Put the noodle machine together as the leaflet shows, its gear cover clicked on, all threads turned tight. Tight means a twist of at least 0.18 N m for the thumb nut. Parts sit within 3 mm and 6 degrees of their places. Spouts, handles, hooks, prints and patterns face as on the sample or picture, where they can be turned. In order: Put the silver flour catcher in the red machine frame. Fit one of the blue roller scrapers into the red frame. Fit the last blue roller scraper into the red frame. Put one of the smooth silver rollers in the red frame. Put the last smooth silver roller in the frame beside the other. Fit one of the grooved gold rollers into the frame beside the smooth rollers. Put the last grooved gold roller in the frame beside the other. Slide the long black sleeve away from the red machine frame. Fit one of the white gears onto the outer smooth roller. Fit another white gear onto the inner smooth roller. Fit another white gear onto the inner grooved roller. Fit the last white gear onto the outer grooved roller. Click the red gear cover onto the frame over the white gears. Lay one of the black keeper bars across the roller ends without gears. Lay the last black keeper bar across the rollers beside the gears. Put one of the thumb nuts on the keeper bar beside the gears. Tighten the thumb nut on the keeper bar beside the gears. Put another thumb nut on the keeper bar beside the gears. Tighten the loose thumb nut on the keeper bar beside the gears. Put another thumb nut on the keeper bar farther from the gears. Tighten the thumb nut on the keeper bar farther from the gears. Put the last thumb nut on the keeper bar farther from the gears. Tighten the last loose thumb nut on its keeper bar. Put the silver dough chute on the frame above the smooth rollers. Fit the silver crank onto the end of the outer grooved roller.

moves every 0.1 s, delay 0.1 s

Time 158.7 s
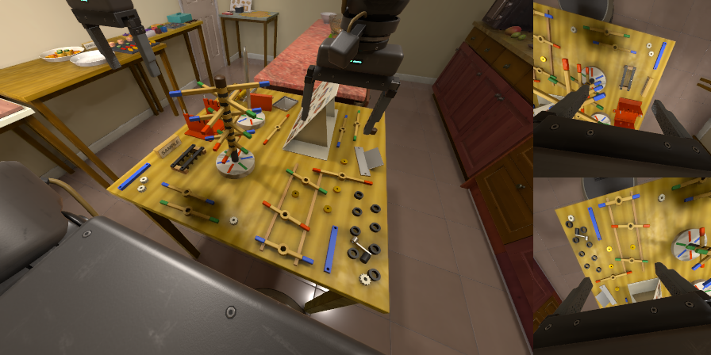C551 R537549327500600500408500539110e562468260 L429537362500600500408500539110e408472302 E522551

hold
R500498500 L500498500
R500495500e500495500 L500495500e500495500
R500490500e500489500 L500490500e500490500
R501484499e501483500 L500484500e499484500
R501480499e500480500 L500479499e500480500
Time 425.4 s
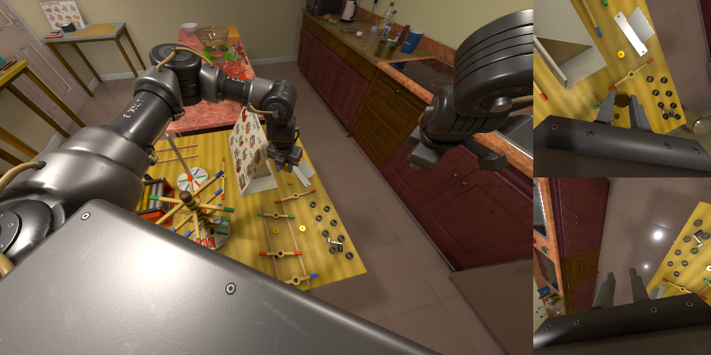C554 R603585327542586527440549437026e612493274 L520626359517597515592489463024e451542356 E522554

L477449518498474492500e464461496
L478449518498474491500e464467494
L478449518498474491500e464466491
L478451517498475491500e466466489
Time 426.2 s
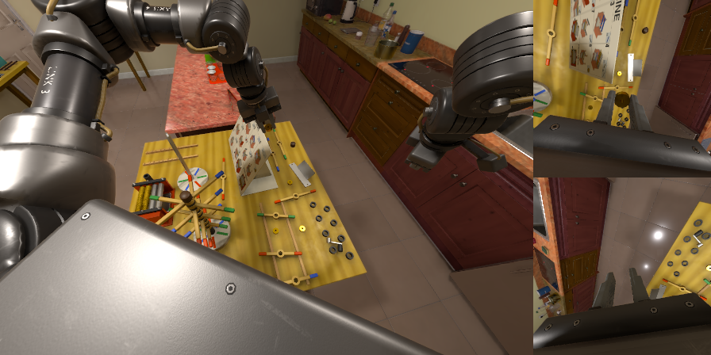C554 R603585327543586527440550437026e612494274 L504590371528593524591467524024e426519350 E522554

L490476509498489495500e485481489
L494484506499492497500
L497492502
hold
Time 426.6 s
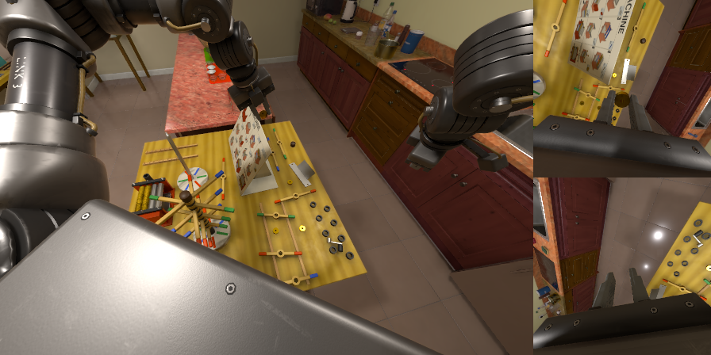C554 R603585327543586527440550437026e612493274 L501582374529592525586463535024e422514347 E522554

L500500500
hold
B500500501
B500500510
B500500527
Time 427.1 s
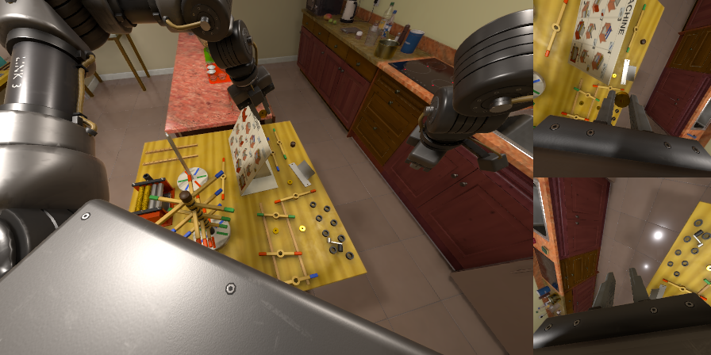C554 R603585326542586527440550437026e612493274 L501583374529592525586463535024e421514347 E522554

L498500500500500499500 B500500546
R496499502 B500500559
B500500566
L496500500 B500500565
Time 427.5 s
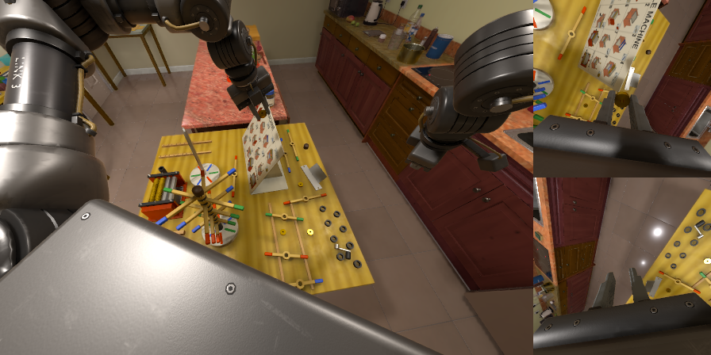C554 R603585327542586527440549437026e611493274 L501583374529592525586463535024e420514347 E522554

B500500557
B500500543
L504498498 B500500524
R504501498 L505499499
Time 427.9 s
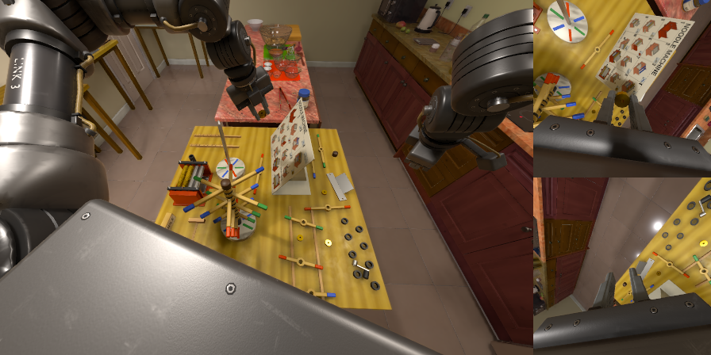C554 R603585327543586527440550437026e612493274 L501583374530592525586462535024e421514346 E522554

R504501498 L505500500
hold
hold
hold
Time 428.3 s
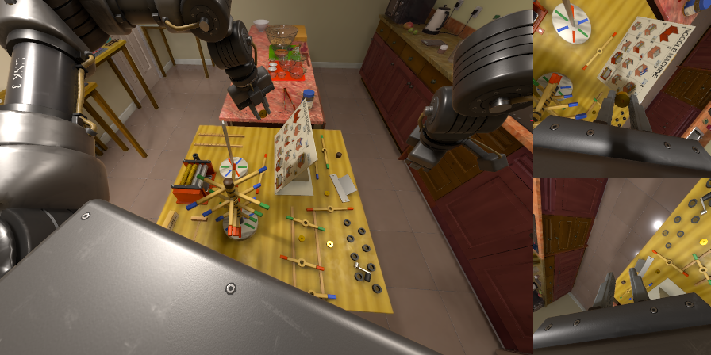C554 R603585326542586527440549437026e611493274 L501583374530592525586463535024e421514347 E522554

hold
hold
hold
hold
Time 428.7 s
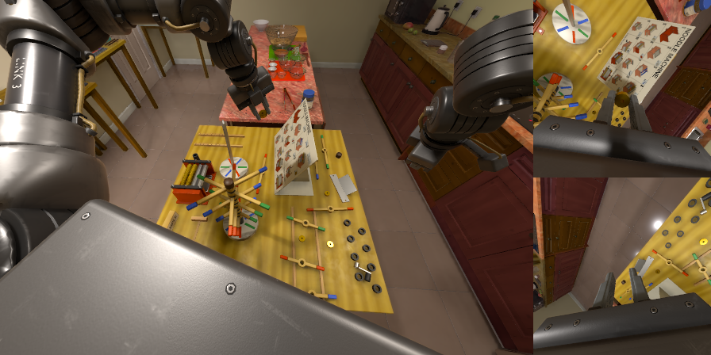C554 R603585326543586527440550437026e612493274 L501583374530592525586462535024e421514347 E522554

L492505499497493499500
L481511497494486498500
L469518495491477496500
L463522494490473496500
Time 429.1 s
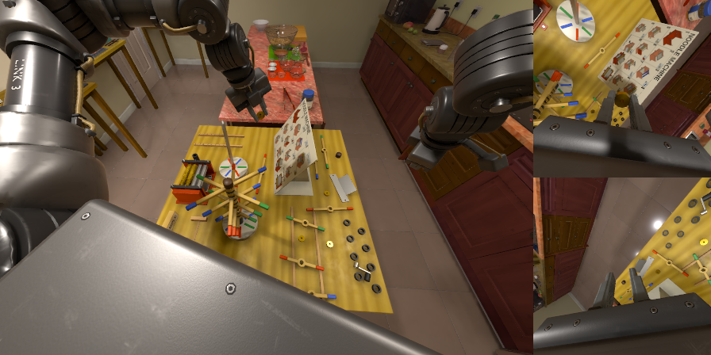C554 R603585326542586527440549437026e611493274 L498585374529593525582463543024e418516347 E522554

L460525494488469496500
L459526494488468496500
L459525494488467496500
L459526493489467497500e470514489
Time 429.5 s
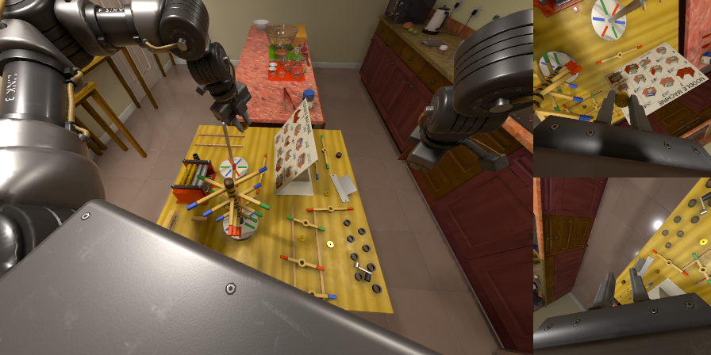C554 R603585326542586527440550437026e612493274 L482595371525595521552469580024e404525344 E522554

L458526493489466497500
L458526493490466497500
L459525493490467497500
L459525494490467498500
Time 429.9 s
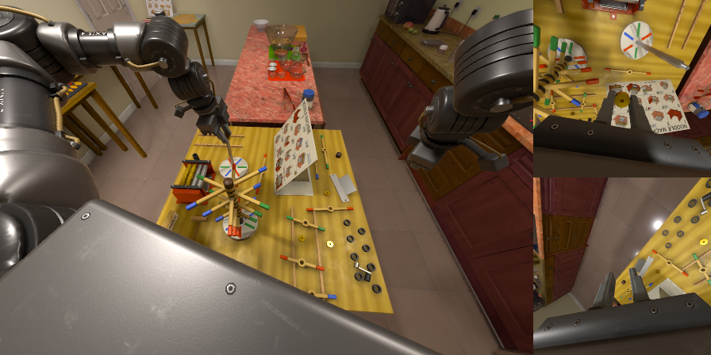C554 R603585326542586527440549437026e612493274 L468604369521596518515479597024e396529341 E522554

L458525494490466499500
L458526494491466499500
L458526493492465499500
L458526493492465499500
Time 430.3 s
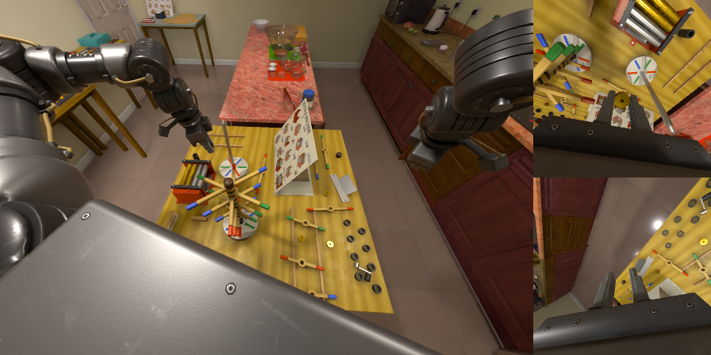C554 R603585326542586527440549437026e612493274 L449615367515598513465493593024e383538333 E522554

L459525493492466500500e480511483
L458526494493466500500e481509482
L459525494494466500500e483511482
L459525494494465501500
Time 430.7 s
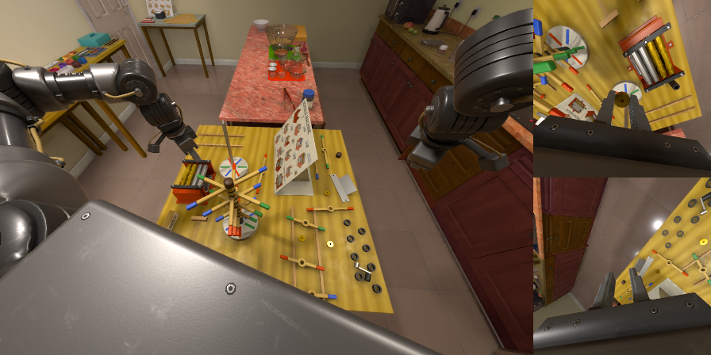C554 R603585326542586527440550437026e612493274 L436624365511599510431501572024e377541328 E522554

L459526493494465501500
L460527494495465501500
L460528494495466501500
L461529494495466502500
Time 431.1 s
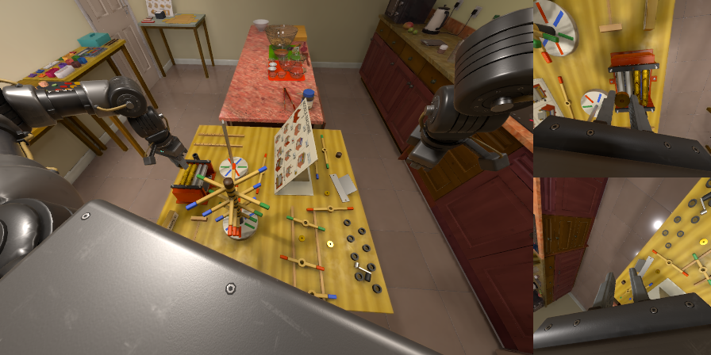C554 R603585326542586527440550437026e612493274 L418635362506600506404505527024e370547320 E522554

L464530494496467502500
L470529495497469503500
L476527496497473503500
L482526497498477502500
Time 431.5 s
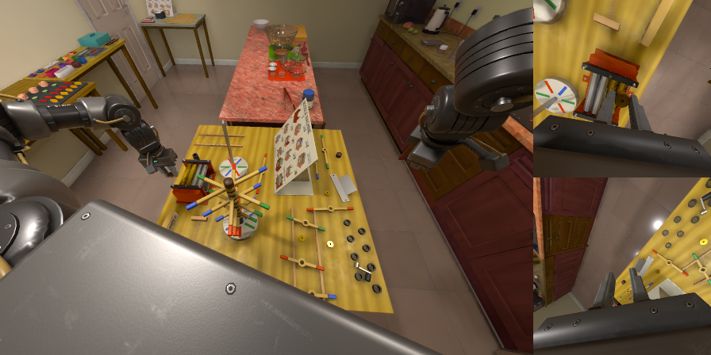C554 R603585326543586527440550437026e612493274 L404647360502600502401502483024e368550318 E522554

L490524498499484501500
L496520499500490501500e505503507
L499512500
L500504500500499500500
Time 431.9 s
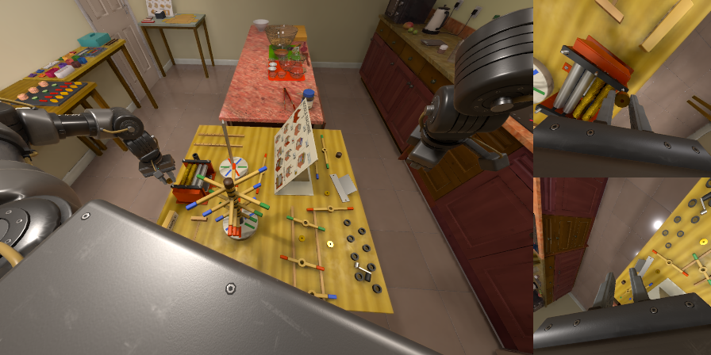C554 R603585326543586527440550437026e612493274 L401656360500600500407500464024e370552320 E522554

hold
hold
hold
L501501500
L501504500
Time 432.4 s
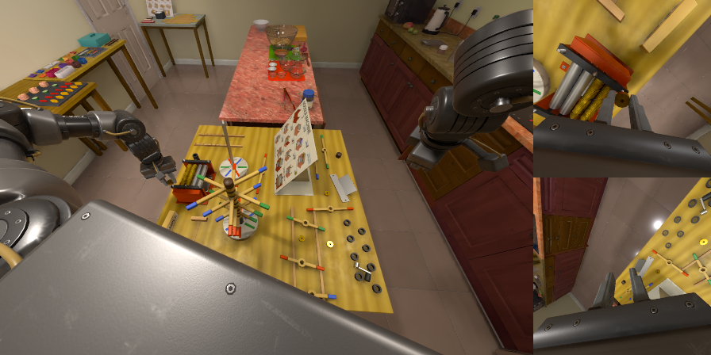C554 R603585326543586527440550437026e612493274 L400656360500600500407500464024e370552320 E522554

L501506499
L500506499
L500505499
L500506500
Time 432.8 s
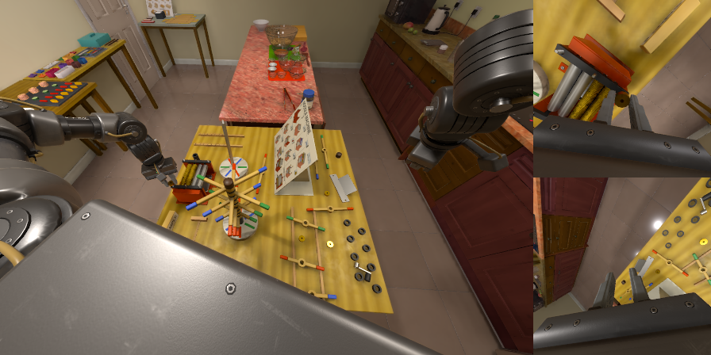C554 R603585326543586527440550437026e612493274 L401659359500600500407500464024e370553320 E522554

L500506500
L500505500
hold
hold
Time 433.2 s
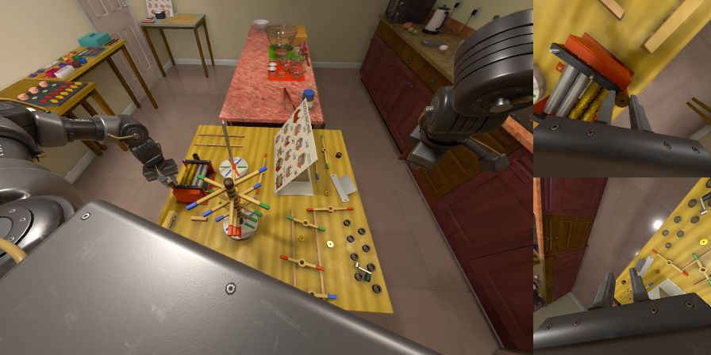C554 R603585326543586527440550437026e612493274 L401661359500600500407500464024e371554321 E522554

hold
hold
L501500499500521500500
L501500499500543500500
L501500499500558500500
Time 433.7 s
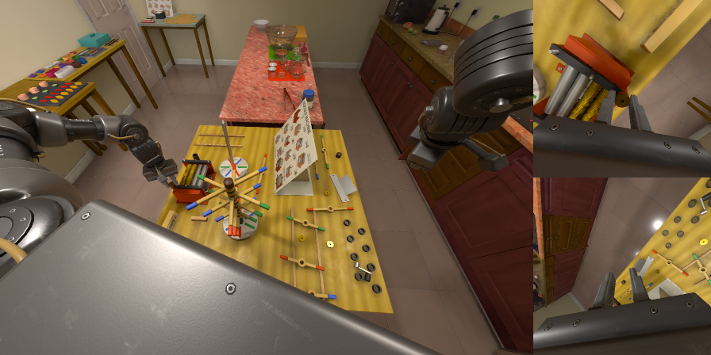C554 R603585326543586527440550437026e612493274 L400661359500600500402500479024e371554321 E522554

L501500499500559500500
L501500499500560500500
L501500499500561500500
L501500500500561500500
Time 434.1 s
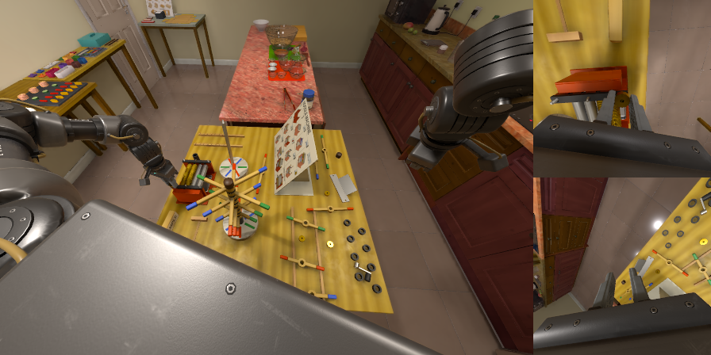C554 R603585326543586527440550437026e612493274 L400661359500600500415500553024e371554321 E522554

L501501500500560500500
L501501500500559500500
L501501500500560500500
L501501500500560500500
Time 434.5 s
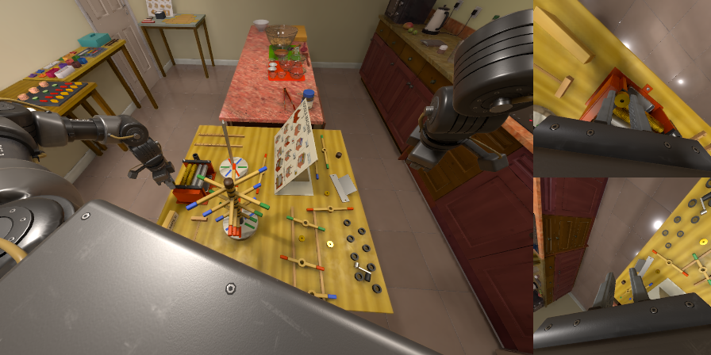C554 R603585327543586527440550437026e612493274 L400661360500600500478500598024e371554321 E522554

L501501500500560500500
L501501500500559500500
L501501500500559500500
L501501500500560500500
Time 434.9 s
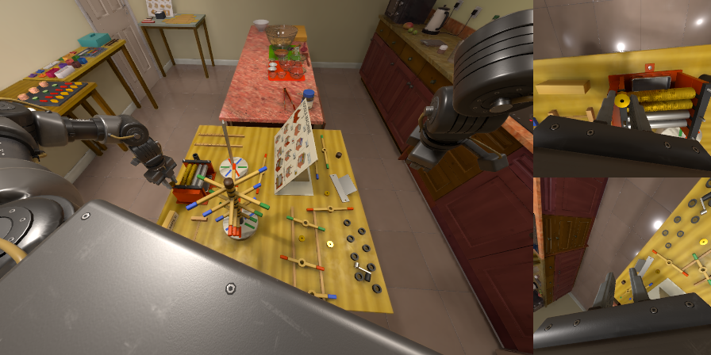C554 R603585326543586527440550437026e612493274 L400661360500600500554500584024e371554322 E522554

L501501500500559500500
L501501500500559500500
L501501500500560500500
L501501500500560500500
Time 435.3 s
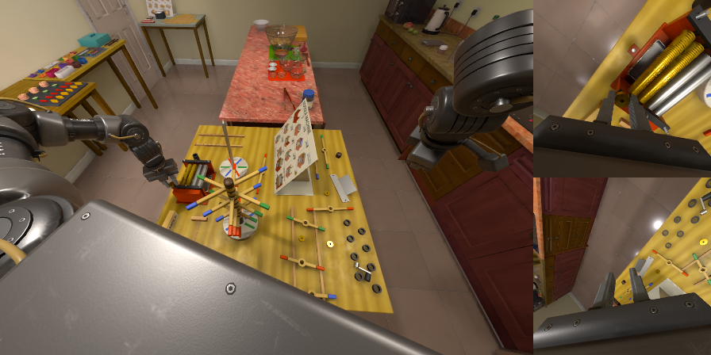C554 R603585326543586527440550437026e612493274 L400661360500600500598500521024e371553322 E522554

L501501500500560500500
L501501500500559500500
L501501500500560499500
L501501500500560499500
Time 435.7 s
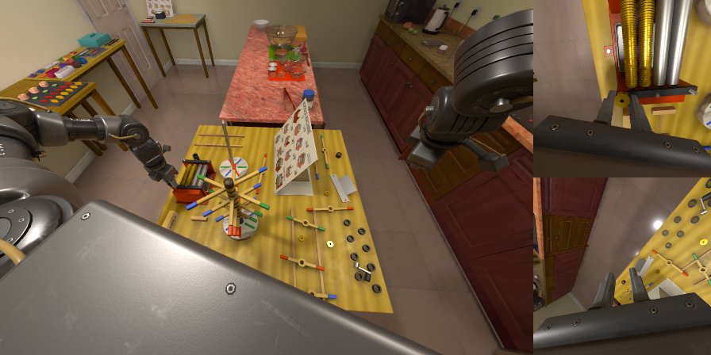C554 R603585326543586527440550437026e612493274 L400661360500600500584500445024e371553322 E522554

L501501500500559500500
L501501499500559500500
L501501499500559499500
L501501499500559499500
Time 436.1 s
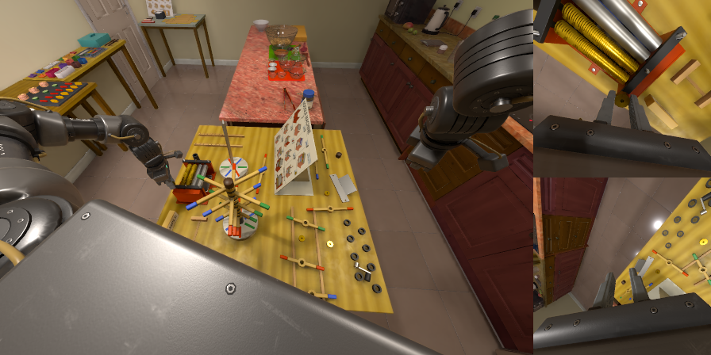C554 R603585326543586527440550437026e612493274 L401661360500600500521500402024e371553322 E522554

L501501499500556500500
L501501500500538500500
hold
hold
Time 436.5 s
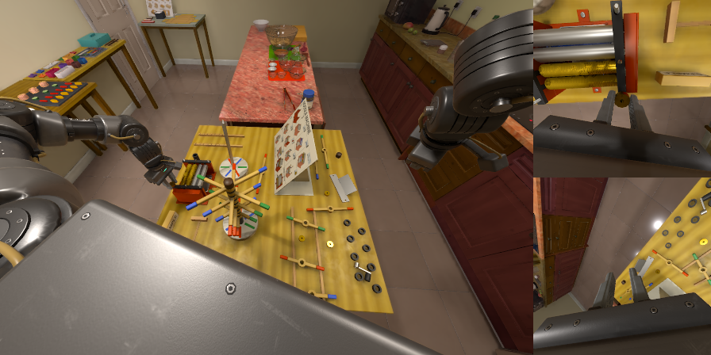C554 R603585326543586527440550437026e612493274 L401661360500600500460500408024e371553322 E522554

hold
L500500500500500500500
hold
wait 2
L501500500500478500510
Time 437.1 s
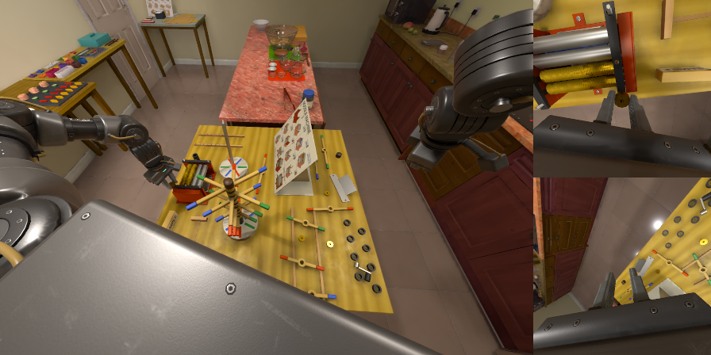C554 R603585326543586527440550437026e612493274 L400661360500600500459500409024e371553321 E522554

L501501500500455500508
L501501500500440499500
L500500500500439500500
L500499500500439500500
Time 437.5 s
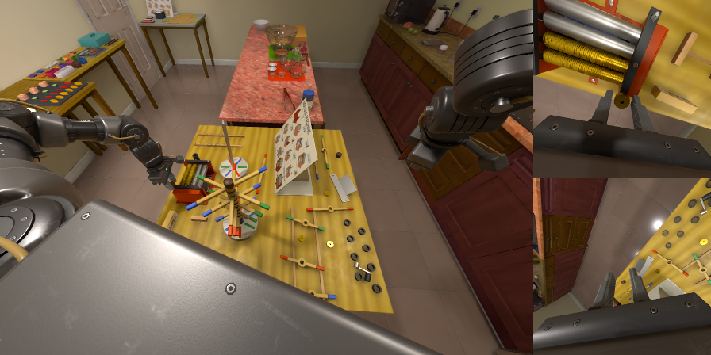C554 R603585326543586527440550437026e612493274 L401661360500600500515500401032e371554321 E522554

L500500499500439500500
L499500499500439500500e499500499
L500500500500439500500
L500500500500439500500
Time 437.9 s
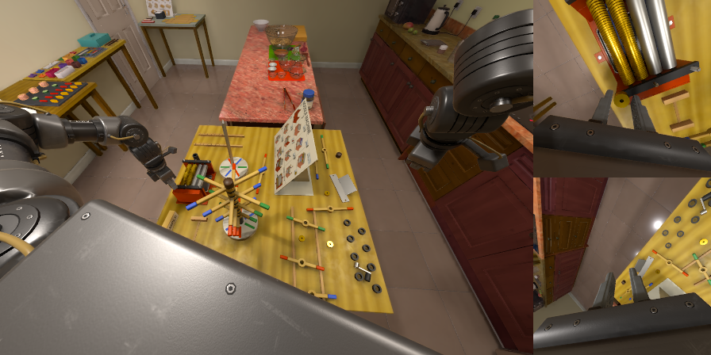C554 R603585326543586527440550437026e612493274 L400661360500600500582500443032e371555320 E522554

L500500500500439500500
L500500500500439500500
L500500500500439500500
L500500499500439500500e501498502
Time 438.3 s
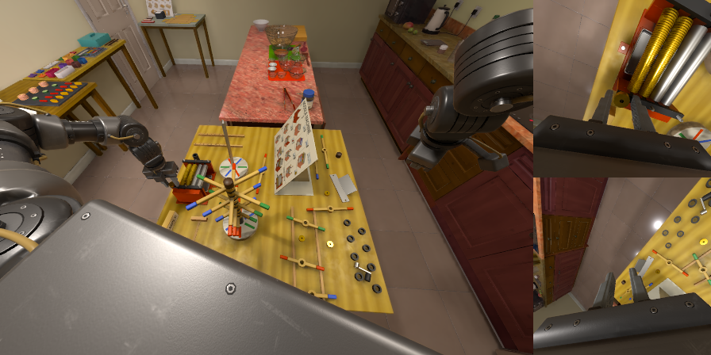C554 R603585326543586527440550437026e612493274 L401661360500600500598500520032e370555320 E522554

L500500499500439500500
L501499500500439500500
L500500500500439500500
L500500500500439500500
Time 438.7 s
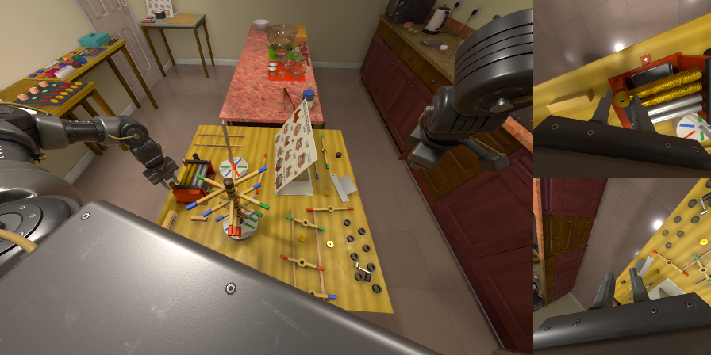C554 R603585326543586527440550437026e612493274 L401661360500600500544500590032e370556320 E522554

L499500499500440500500
L500499500500439500500
L500500500499439500500
L501500500500439500500
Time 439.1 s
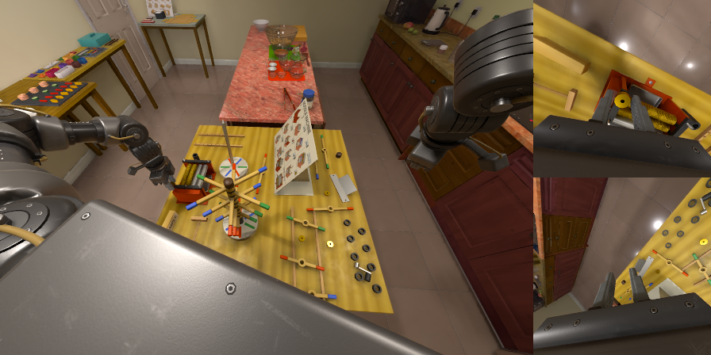C554 R603585326543586527440550437026e612493274 L400661360500600500475500597032e370556320 E522554

L500500500500438500500
L500499500500439500500e500500500
L500500500500439500500
L500500500500440500500
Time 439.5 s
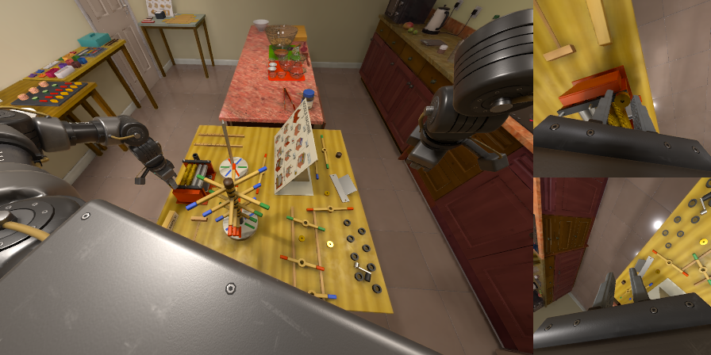C554 R603585326543586527440550437026e612493274 L401661360500600500408500539032e370557320 E522554

L500500500500440500500
L500500499500440499500
L501500500500442500500e499498499
L500500499500461500500
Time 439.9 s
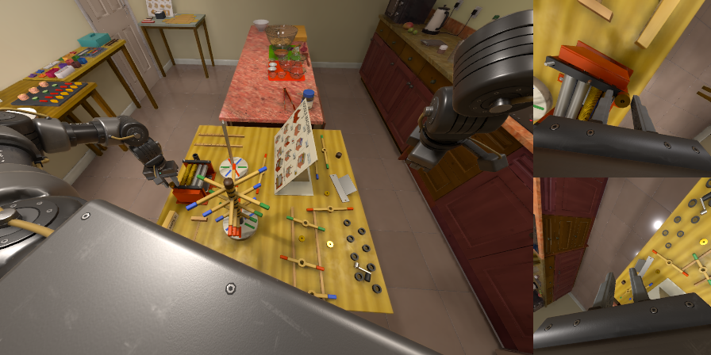C554 R603585326543586527440550437026e612493274 L400661359500600500408500462032e370558319 E522554

hold
hold
L500500500500500500500
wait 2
L500499500500523500485
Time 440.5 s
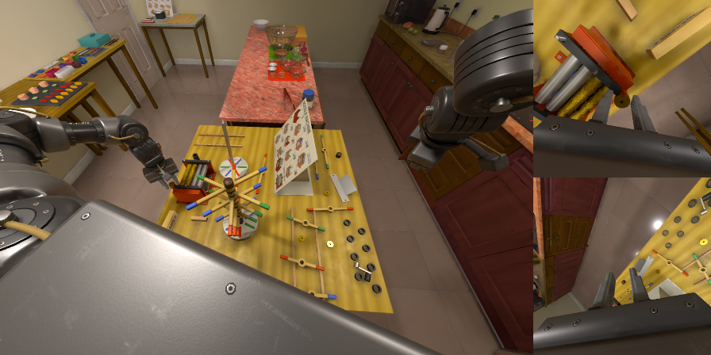C554 R603585326543586527440550437026e612493274 L401661359500600500415500448032e370558319 E522554

L500499500500545500500
L500500500500559500500
L500500500500560500500
L500500500500561500500
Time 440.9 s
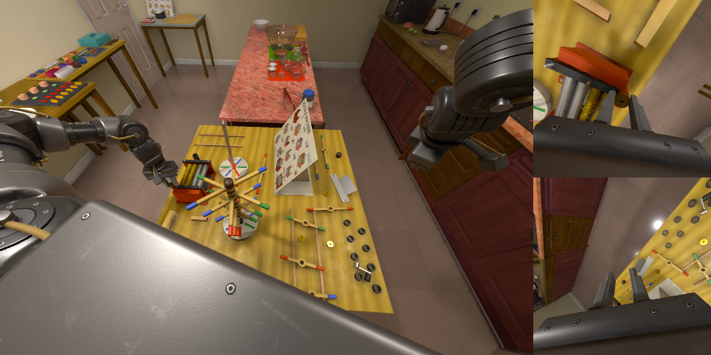C554 R603585326543586527440550437026e612493274 L400661360500600500400500502025e370558319 E522554

L501500500500561500492
L501500500500561500500e501496502
L501500500500560500500
L501500500500560500500
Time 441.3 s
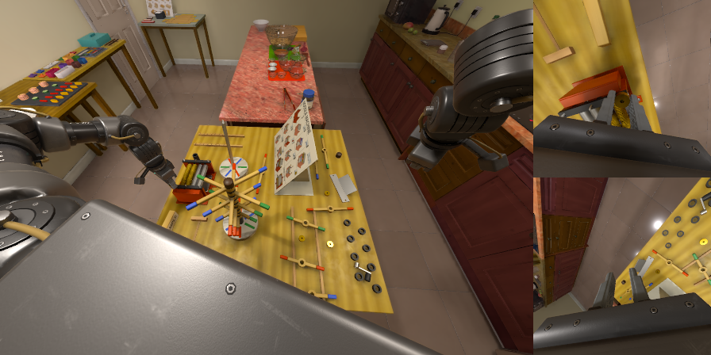C554 R603585326543586527440550437026e612493274 L400661360500600500433500574024e371557320 E522554

L501500500500561500500
L501500500500561500500
L501500500500560500500
L501500499500561500500e501497502
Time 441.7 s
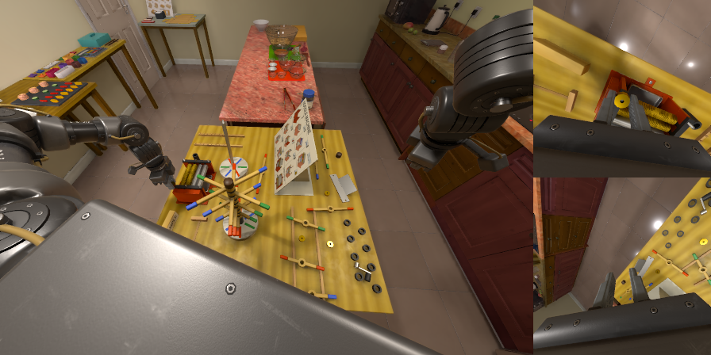C554 R603585326543586527440550437026e612493274 L400661360499600500496500600024e370557320 E522554

L501500499500561500500
L501500499500561500500
L501500499500561500500
L501500499500561500500
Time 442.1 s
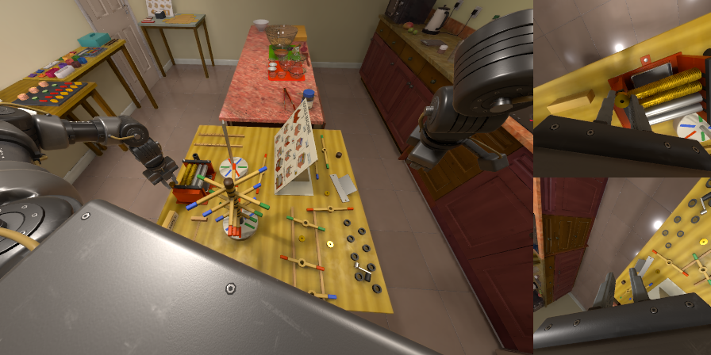C554 R603585326543586527440550437026e612493274 L400661360500600500577500564024e370556320 E522554

L501500499500560500500
L501500499500561500500e501497502
L501500499500560500500
L501500499500561500500
